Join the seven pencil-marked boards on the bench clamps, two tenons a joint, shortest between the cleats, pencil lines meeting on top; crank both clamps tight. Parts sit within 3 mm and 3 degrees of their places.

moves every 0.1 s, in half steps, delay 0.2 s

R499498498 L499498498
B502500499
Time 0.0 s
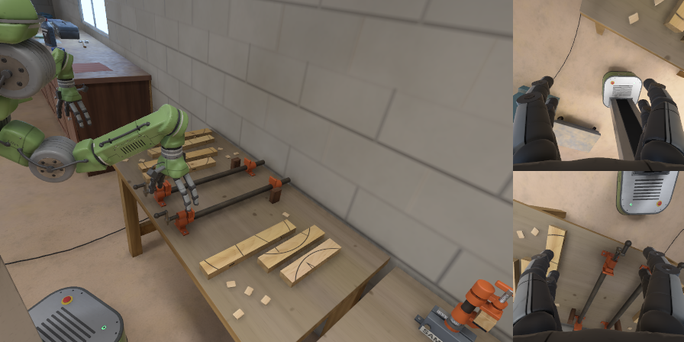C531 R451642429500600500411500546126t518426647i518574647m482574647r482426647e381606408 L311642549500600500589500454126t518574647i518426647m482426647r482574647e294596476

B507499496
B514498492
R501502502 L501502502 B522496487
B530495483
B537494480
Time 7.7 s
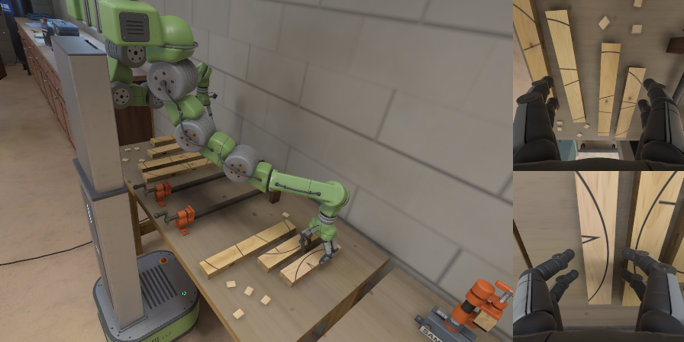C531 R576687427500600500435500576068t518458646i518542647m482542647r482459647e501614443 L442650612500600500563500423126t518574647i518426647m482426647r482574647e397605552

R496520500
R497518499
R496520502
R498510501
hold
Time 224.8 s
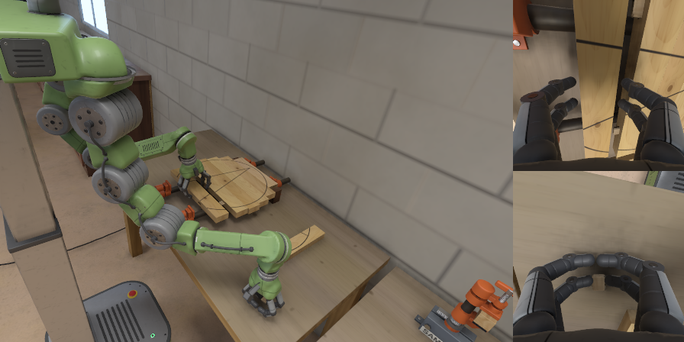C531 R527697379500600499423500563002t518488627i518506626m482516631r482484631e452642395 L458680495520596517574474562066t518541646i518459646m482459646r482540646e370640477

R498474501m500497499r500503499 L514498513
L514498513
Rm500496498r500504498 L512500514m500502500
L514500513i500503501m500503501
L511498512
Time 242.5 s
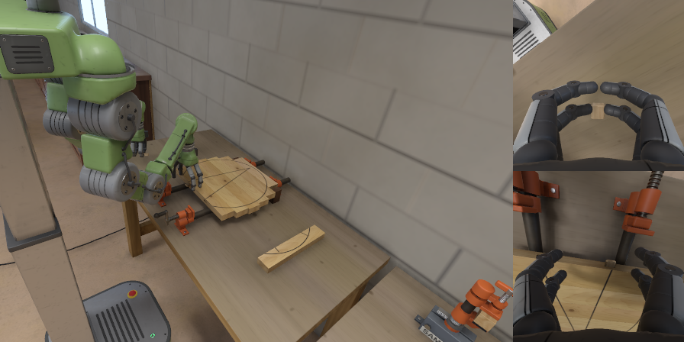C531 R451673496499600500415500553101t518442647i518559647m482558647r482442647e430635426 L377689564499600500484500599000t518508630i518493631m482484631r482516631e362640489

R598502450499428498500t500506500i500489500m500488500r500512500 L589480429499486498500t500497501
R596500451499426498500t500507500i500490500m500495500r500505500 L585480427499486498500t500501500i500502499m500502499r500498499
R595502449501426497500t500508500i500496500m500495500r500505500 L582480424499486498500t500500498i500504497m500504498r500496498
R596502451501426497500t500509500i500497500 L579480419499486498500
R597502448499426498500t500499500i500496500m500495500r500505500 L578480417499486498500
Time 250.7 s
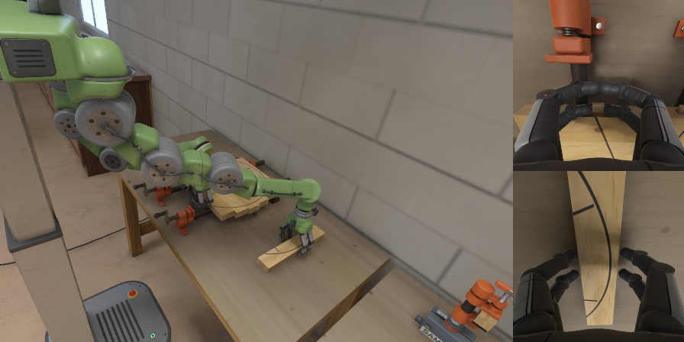C531 R560695442500600500565500424059t518462647i518538647m482538647r482462647e488610421 L464686477500600500436500577004t518512630i518492630m482483631r482516630e388639477

Rt500508498i500487497m500488498r500512498 L497494499m500493500r500507500
Rt500520495i500470491m500471492r500529492 L494486497m500495500r500505500
R496496500t500531489i500457482m500457483r500543483 L489476492m500498500r500502500
R496486500t500527492i500461486m500461486r500539486 L486462491m500501500r500499500
R496476500t500523493i500466489m500467489r500533489 L486452491
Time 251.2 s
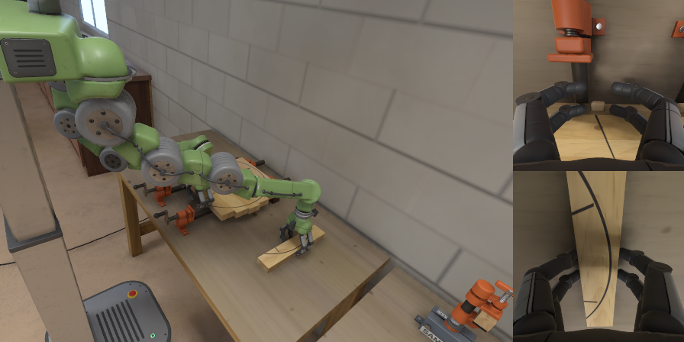C531 R560696442500600500565500424052t518466646i518534646m482534646r482466646e488610420 L463683476500600500436500577032t518524631i518476630m482474631r482526631e388638476

R498460501t500519495i500471492m500472492r500528492 L488452495
R497452499t500516497i500475494m500475494r500524494 L491460496
R498448501t500514497i500477495m500478495r500522495 L492478498
R496456500t500513497i500479495m500479495r500521495
R496472500m500480495r500520495
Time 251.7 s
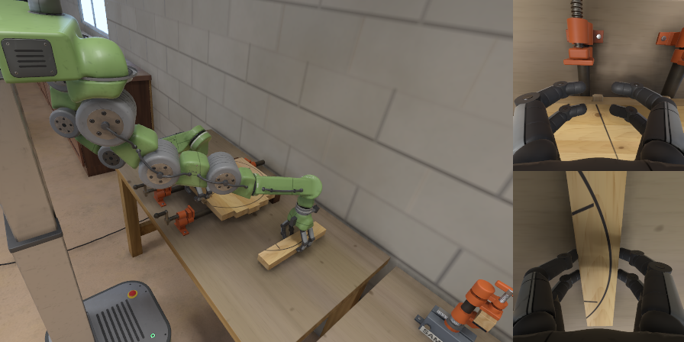C531 R560688442501600500565500424052t518466646i518534646m482534646r482466646e486609420 L461673475500600500436500577032t518524631i518476630m482476631r482524631e387635476

R496488500t500513497i500480495 L498498501
hold
hold
hold
R479488507500508500500 L490498519
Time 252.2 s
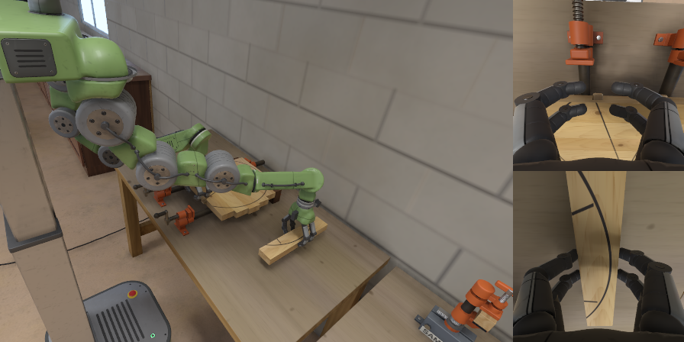C531 R560684442500600500565500424052t518466646i518534646m482534646r482466646e486608420 L461673475500600500436500577032t518524631i518476630m482476631r482524631e387634476

R458482516500516500500 L483498541
R434474524500526500500 L473498569
R418468533500532500500 L468498588
R405464538500536500500 L465498599
R401464540499538503500 L464498601
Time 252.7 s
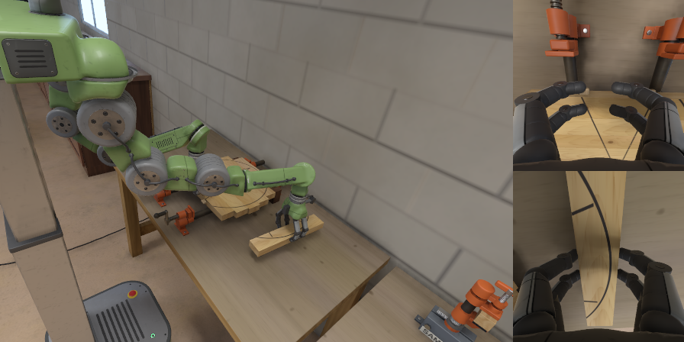C531 R549680447501600500551500414052t518466646i518534646m482534646r482466646e475614420 L457673487500600499436501577032t518524631i518476630m482476631r482524631e384634479

R401464540499540503500 L465498603
R401466540501540502500 L465498603
R401474540501540502500 L465496603
R399482541499542503500 L463498604
R396490543499542503500 L463498604
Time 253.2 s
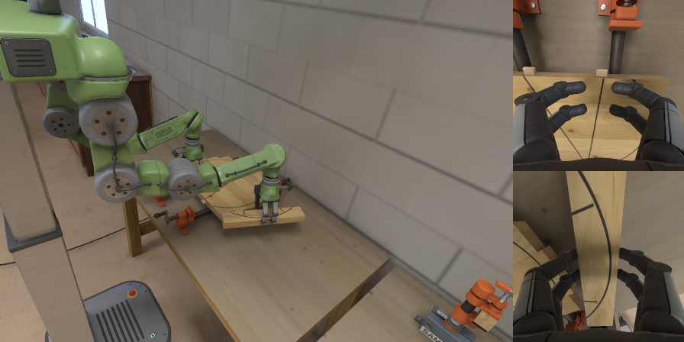C531 R524672457501600500519500402052t518466646i518534646m482534646r482466646e456619419 L448673514500600499436501577032t518524631i518476630m482476631r482524631e381633486

R395494541499542503500 L465498603
R397496540501542502500 L466496605
R397496540500542500500 L465496603
R397498540499542503500 L465498599
R397496540499542503500 L468498592
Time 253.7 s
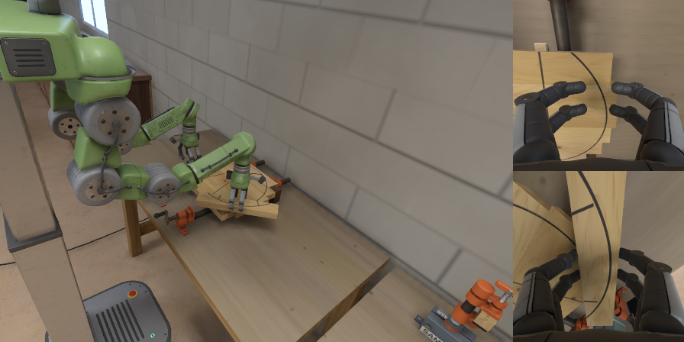C531 R495670469501600500477500403052t518466646i518534646m482534646r482466646e440624417 L438672544500600499436501577032t518524631i518476630m482476631r482524631e382631495

R397496542501542502500 L475498575
R397496542501540502500 L481496553
R397498540501540502500 L489498526
R398496539501542502500
R399498536501540502500 L499498498503500501500
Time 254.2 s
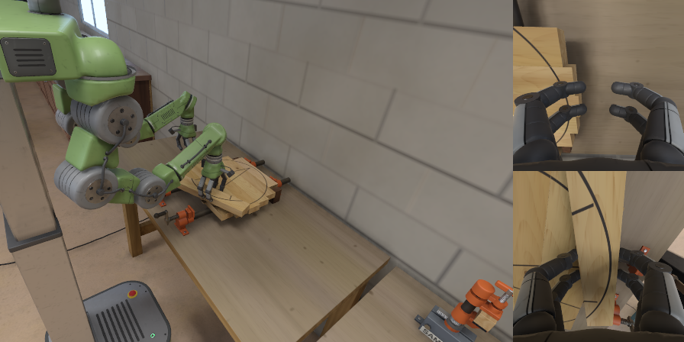C531 R471670479501600500447500415052t518466646i518534646m482534646r482466646e431628415 L434672559500600499436501577032t518524631i518476630m482476631r482524631e384629504

R405500535501538502500
R427510528501530502500
R451514519501520502500
R475510509
hold
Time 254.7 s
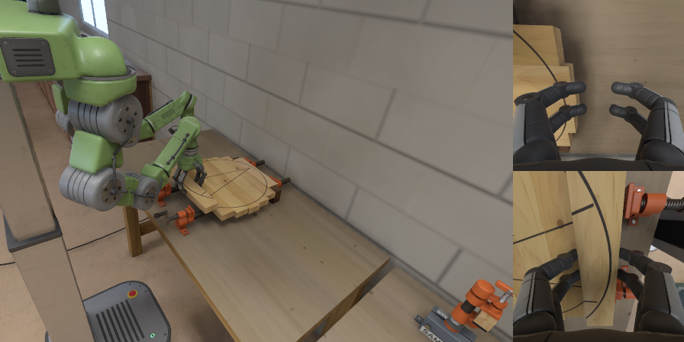C531 R450672487501600500424500435052t518466646i518534646m482534646r482466646e428632416 L434672559500600500436500577032t518524631i518476630m482476631r482524631e384629503

hold
R500498496
Le495482496
R499498498500502500500 Le495482496
hold
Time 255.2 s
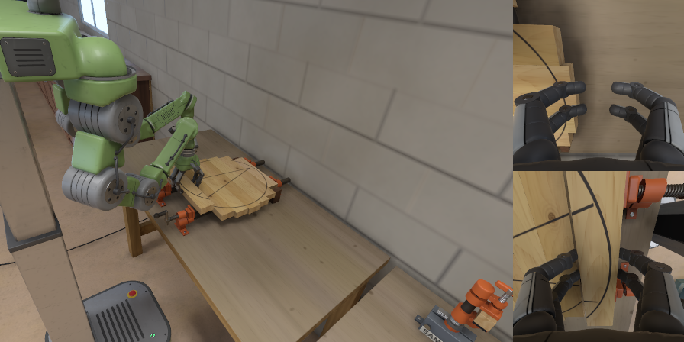C531 R449673487500600500424500435052t518466646i518534646m482534646r482466646e427632416 L434672559500600500436500577032t518524631i518476630m482476631r482524631e384628503

R499496498500500500500
hold
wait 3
R500498496 L500498496
hold
R500498496
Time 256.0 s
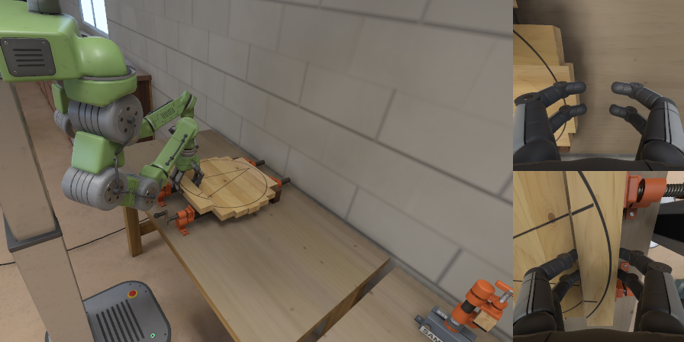C531 R449673487500600500423500436052t518466646i518534646m482534646r482466646e427632416 L434672559500600500436500577032t518524631i518476630m482476631r482524631e384627503

hold
hold
hold
R499512498
R498528496
R497534495
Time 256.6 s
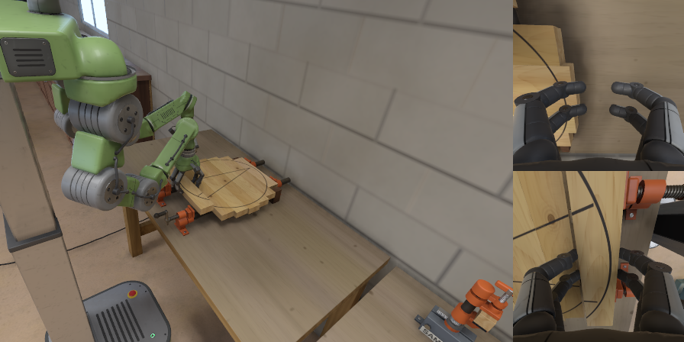C531 R450675487500600500423500436052t518466646i518534646m482534646r482466646e427633416 L434672559500600500436500577032t518524631i518476630m482476631r482524631e384627503

R497528495
R497524495
R498518496
R497510499
R499502498
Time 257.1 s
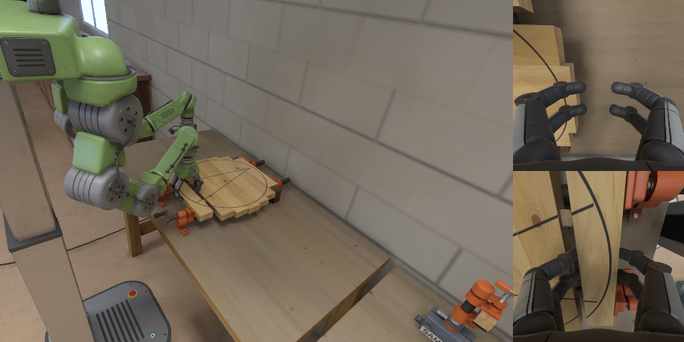C531 R449682486500600500423500436052t518466646i518534646m482534646r482466646e427637414 L434672559500600500436500577032t518524631i518476630m482476631r482524631e384627503

R499500498 L501498497
hold
hold
L499498498
hold
hold
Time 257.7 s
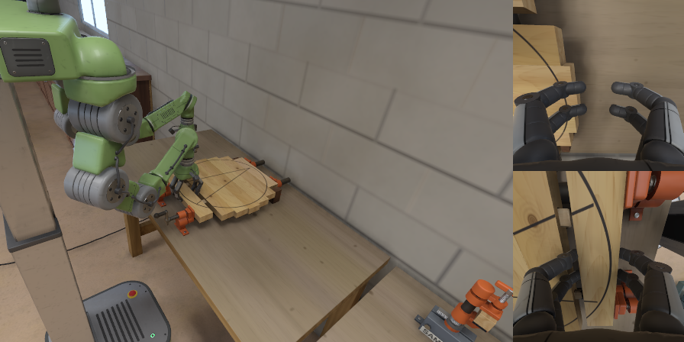C531 R449682486500600500423501436052t518466646i518534646m482534646r482466646e427637414 L434672559500600500436500577032t518524631i518476630m482476631r482524631e384627503

R499500498500500500500t500510499i500485498m500485497r500515497
R499500498501500497500t500503499i500495499m500495499r500505499
Rt500499500i500501500m500501500r500499500
R499498498501500497500t500499500i500501500m500501500r500499500
R499498498504500498500t500498500i500501500m500501500r500498500
R499498498504500498500t500498500i500502500m500502500r500497500
R498498496503500496500t500497500i500503500m500503500r500496500
